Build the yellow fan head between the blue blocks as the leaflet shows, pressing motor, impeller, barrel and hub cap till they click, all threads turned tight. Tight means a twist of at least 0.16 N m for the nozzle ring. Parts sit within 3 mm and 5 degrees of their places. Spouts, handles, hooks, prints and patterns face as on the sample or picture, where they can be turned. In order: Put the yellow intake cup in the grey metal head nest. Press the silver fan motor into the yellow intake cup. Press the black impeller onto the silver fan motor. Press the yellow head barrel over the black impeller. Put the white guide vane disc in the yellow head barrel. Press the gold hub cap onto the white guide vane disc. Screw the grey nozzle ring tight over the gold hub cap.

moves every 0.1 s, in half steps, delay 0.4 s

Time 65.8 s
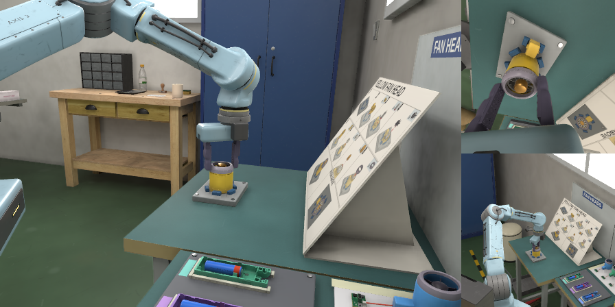C516 R503559432499600499596501528051e428478442

R484504482498612500500
R481504486498610500500
R479504492498602498500
R480504496498586498500
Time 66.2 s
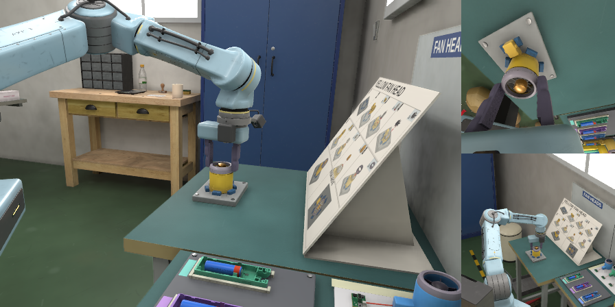C516 R502559427499600500585500447051e426487447

R486504500500566500500
R490504501500546500500
R494504501498524500500
hold
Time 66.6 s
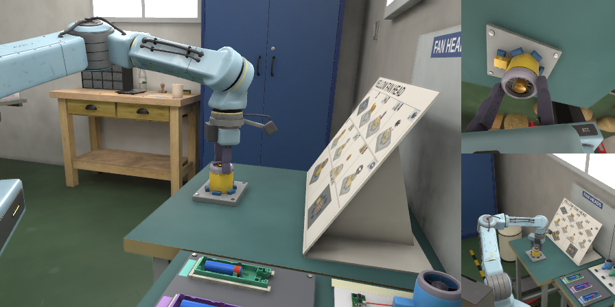C516 R498559424500600499521499402051e423497452

hold
R500502500
R502500500500500502510
R502500500500500502509
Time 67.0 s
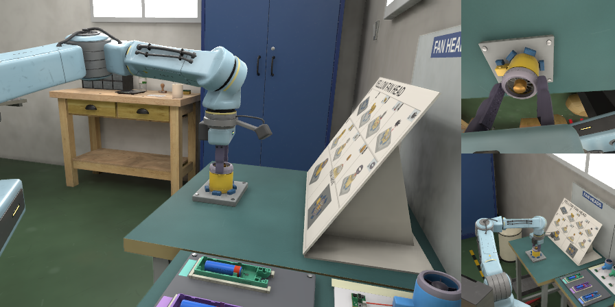C516 R496559424500600499486499401051e421502455

hold
hold
R500500500500496500500
R504500498500482500500e504500498
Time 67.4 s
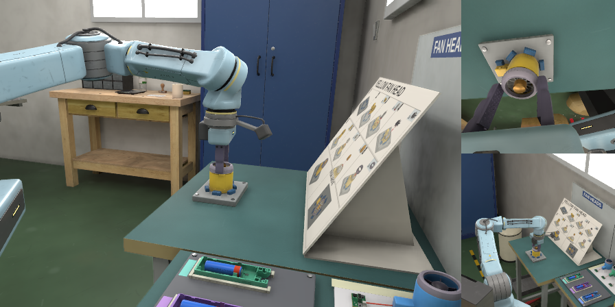C516 R496559424499600499485499401059e421501454

R509500495500464500500
R515500496500442500500
R518500498500424500500
R524500505500406500500
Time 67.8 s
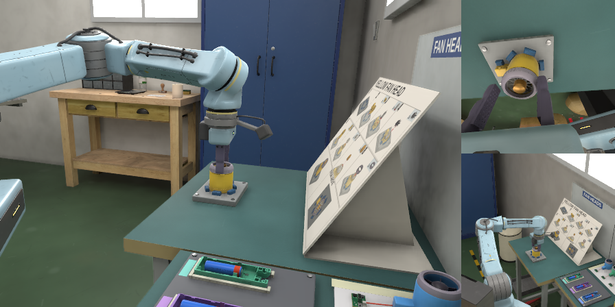C516 R496559424499600499488499401060e421501454

R525500513500396500500
R522498519500390500500e515458477
R516498522500388500500e513460477
R511500525500388500500e511458477
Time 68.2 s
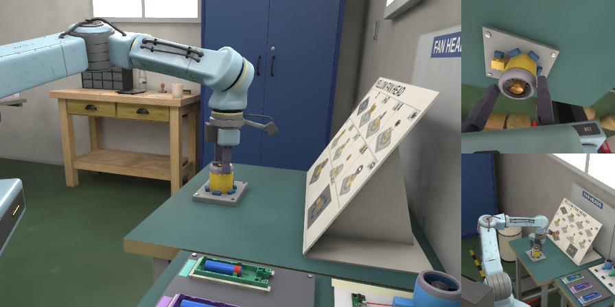C516 R499560423499600499535499406060e424496452

R507500529502388500500e509458475
R501500528500392500500e507460477
R495500528500392500500e502460478
R489498527500390500500e500460478
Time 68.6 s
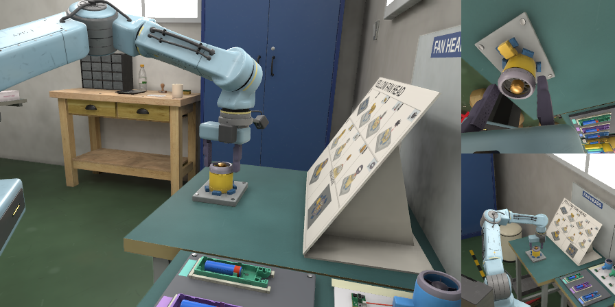C516 R504560427500600499593500463060e427487447

R485500525500390500500
R480500520500390500500
R476498514500390500500
R473498509500390500500
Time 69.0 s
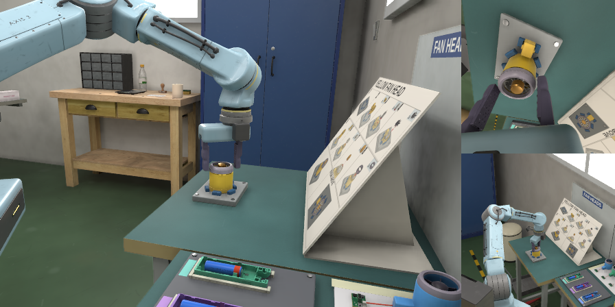C516 R503560433500600500590500543060e428478442

R471500505498390500500e499460470
R472502499498390500500e499462470
R473500493500388500500e504462462
R473498485500388500500
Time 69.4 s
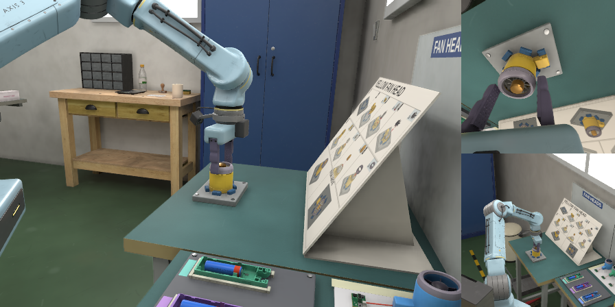C516 R499559438500600500528500596060e429468435

R478500481500392500500
R482500480500390500500
R489500475500390500500
R493500473500390500500
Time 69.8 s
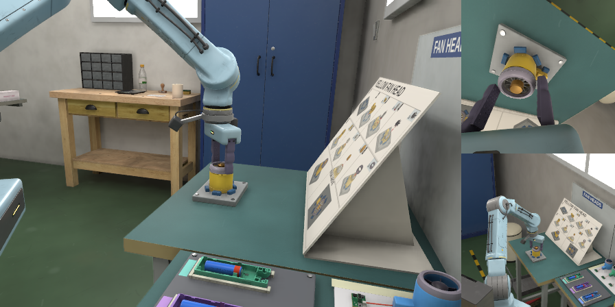C516 R493560437499600500448500585060e429459428

R497500470500388500500e524482450
R503500470500388500500
R509500475500390500500
R517500476500390500500
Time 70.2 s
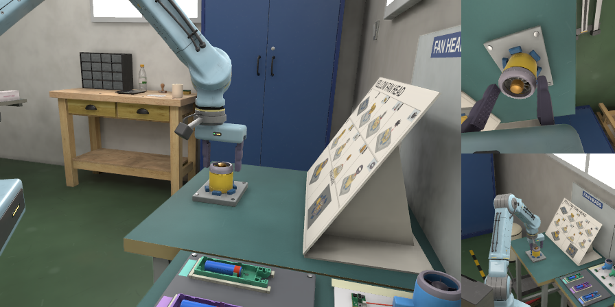C516 R489559432499600500402499520060e433452416

R521500478500390500500
R520500484500402500500
R519500492500416500500e521506470
R516500498500436500500e516508482
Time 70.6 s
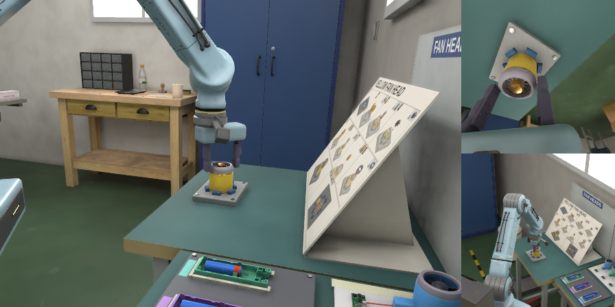C516 R490559427499600500420499440060e438449405

R512500501500456500497e513506489
R506500503500478500500
R504500504500492500490
R502500504
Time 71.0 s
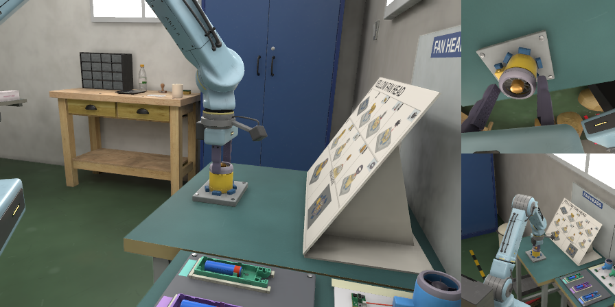C516 R495559424500600500477500403060e444450396

hold
hold
R500500500500502500496
hold
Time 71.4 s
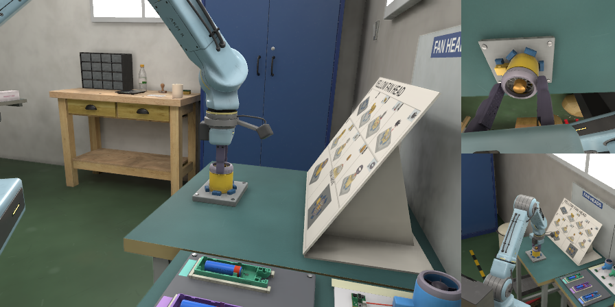C516 R496559425500600500492500400051e446451395

hold
R496502502500516500500
R492502503500538500500
R487502505500560500500
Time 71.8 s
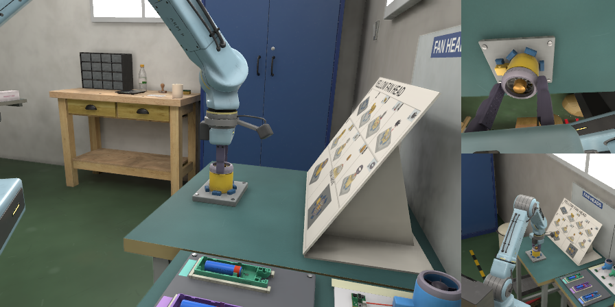C516 R496559425499600500492500400051e446451395

R485502506500576500500
R483502512500594500500
R482502516500606500500e468500549
R486502521500610500500e468506555
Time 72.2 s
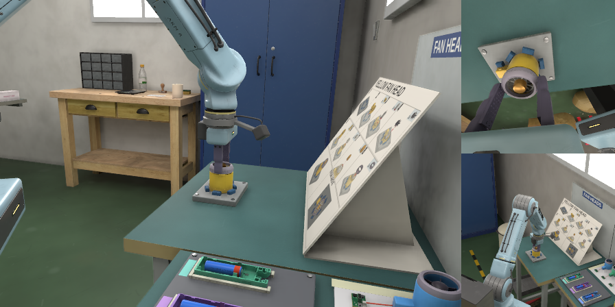C516 R495559425499600500473499404051e445450396

R491502523500610500500
R495502526500610500500
R501502526500612500500
R505504525500610500500e476522556
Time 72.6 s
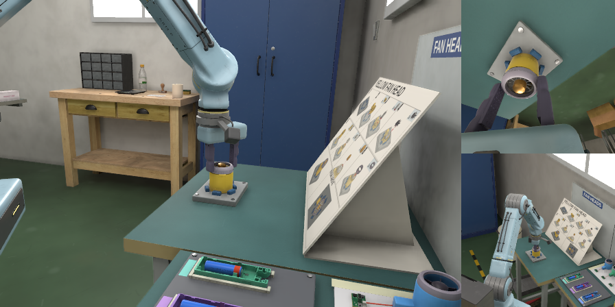C516 R491559427499600500416499445051e440449404

R512504523500608500500
R516504522500610500500
R520504516500610500500
R523504513500610500500e486538551
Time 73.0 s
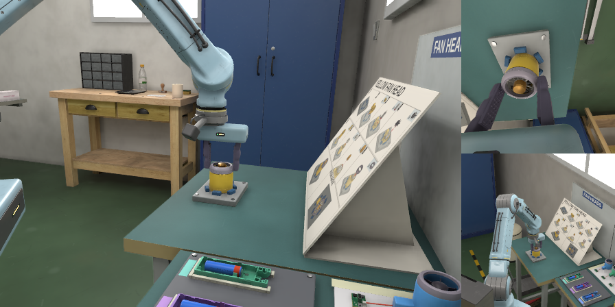C516 R490559432499600500403499525051e434452414

R523504509500608500500
R526504505500610500500
R526504499500610500500
R525504493500612500500e496548538
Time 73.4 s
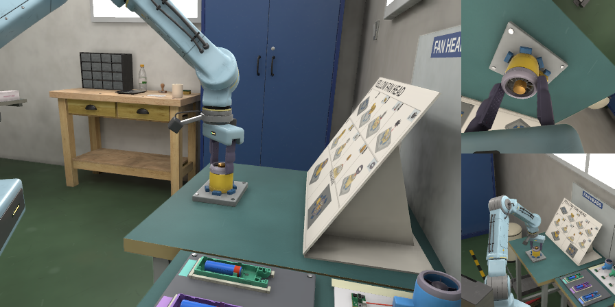C516 R493560436499600500453500588051e430458425

R523504488500610500500
R520504484500612500500
R516502482500610498500
R513502477500612498500e497546528
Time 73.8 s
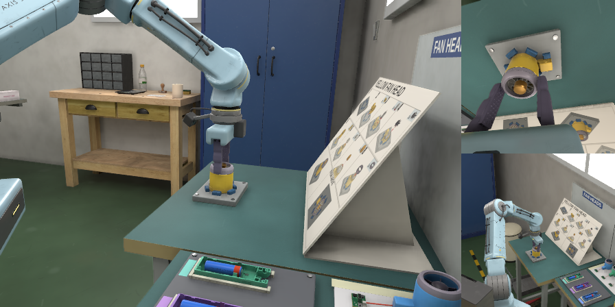C516 R499560436499600500533501594051e429466434

R507504477500610500500e497548528
R503502476500610500500e495544526
R497502475500608498500e493542523
R494502477500602498500e491542523
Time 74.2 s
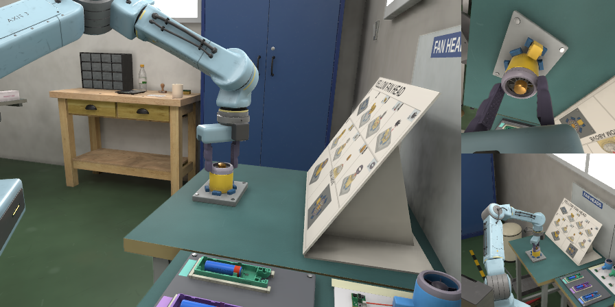C516 R502560433500600499592500539051e428476441

R490502481500594500500e492540521
R490502485500582500500
R491502491498566500500
R493502493498552500500
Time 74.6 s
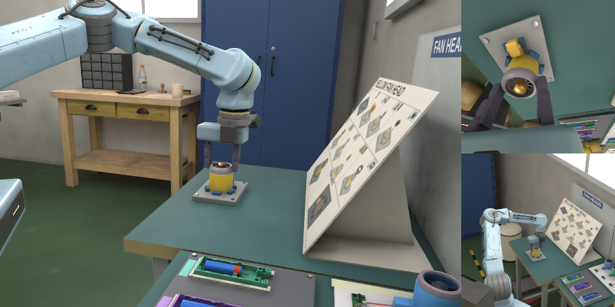C516 R502560428500600499591500460051e427485446

R492502495500538500500
R494502495500522500500
hold
hold
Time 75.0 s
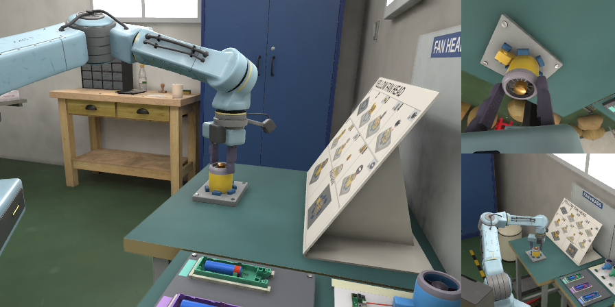C516 R500560425499600499556500417051e425492450

R496502498500500500500
R496500498500498500510
R498500498498498502509
hold
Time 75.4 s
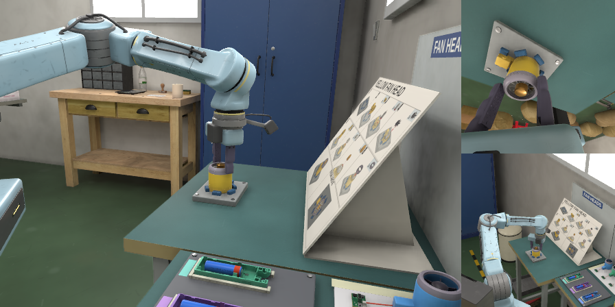C516 R500560425500600499546499411051e424494451

hold
hold
hold
R498500500
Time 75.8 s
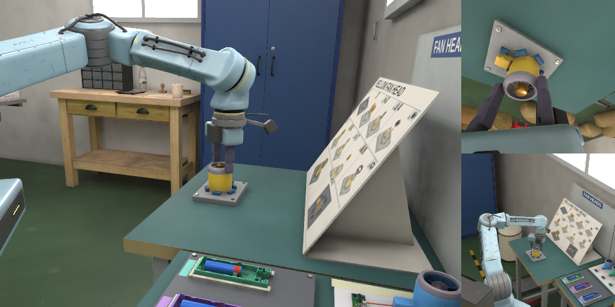C516 R500560425500600499546499411051e424494451

R500496498
R500486496
R502462496
R500438496
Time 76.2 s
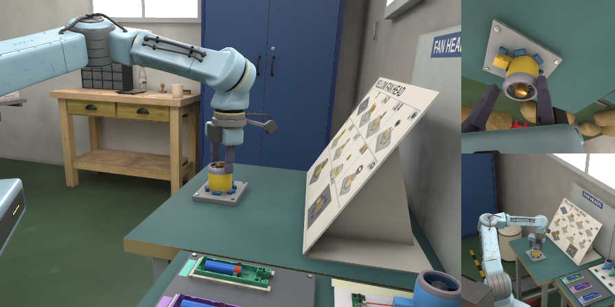C516 R500560424500600499546499411060e424494451

R500428496
R500432498
R500452500e495474491
R500474500e498490496
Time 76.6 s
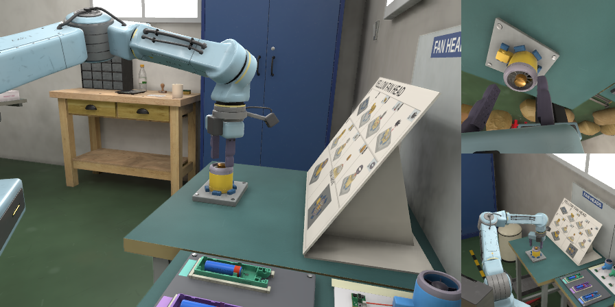C516 R500554424500600499546499411060e424491450

hold
R500496500
hold
R500500500
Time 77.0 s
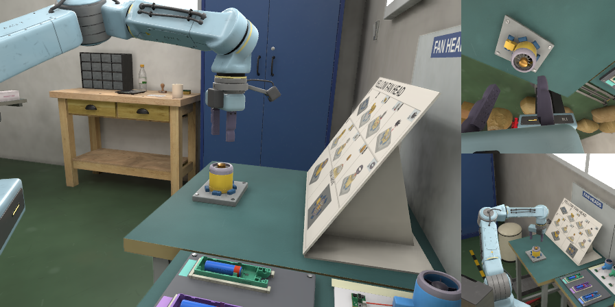C516 R500542424500600499547499411060e423482447

hold
hold
hold
hold
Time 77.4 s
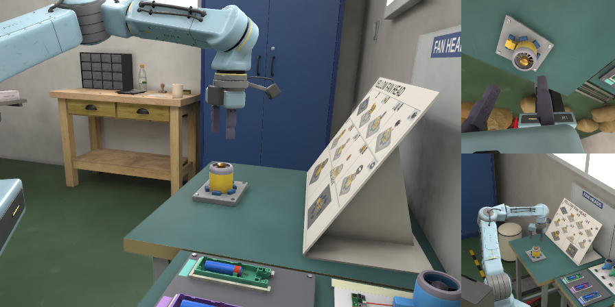C516 R500541424500600499547499411060e422482447

hold
hold
hold
hold
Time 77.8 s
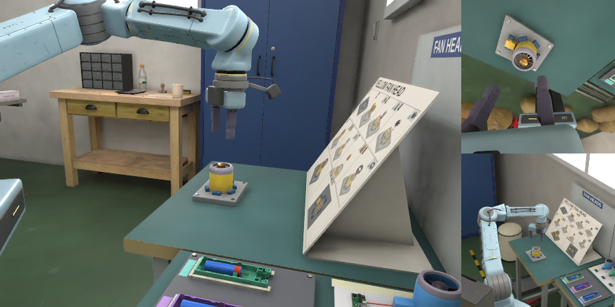C516 R500541423500600499547499411060e423482447

hold
hold
hold
hold
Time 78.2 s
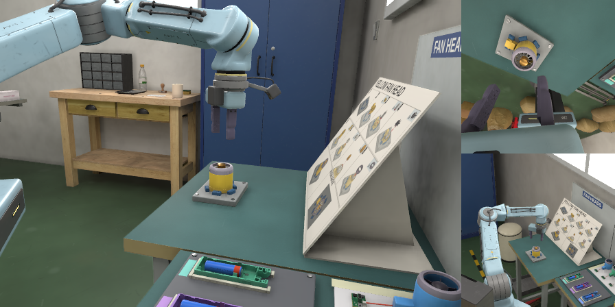C516 R500541423500600499547499411060e423482447

done
